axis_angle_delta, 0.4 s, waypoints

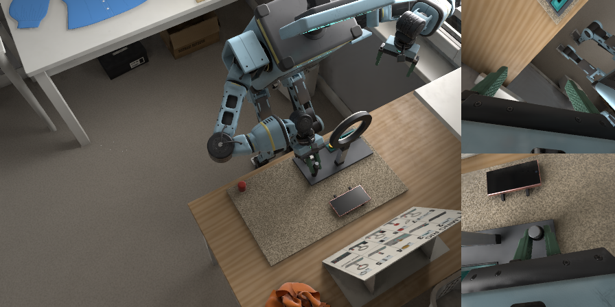R 474 -174 833, 58 2 -81, 5 -100 0, 22. L 342 239 1041, 0 0 -100, -86 -50 0, 110. Base. Camera 1033 -763 2267, -47 20 -86, 48 88 -5

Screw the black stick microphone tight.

right position: 0.1 -0.1 -0.1; rotation: 0.02 0.00 -1.00 33.3; gripper: 0.0
left position: 0.0 0.0 0.0
base: 0.0 0.0 0.0
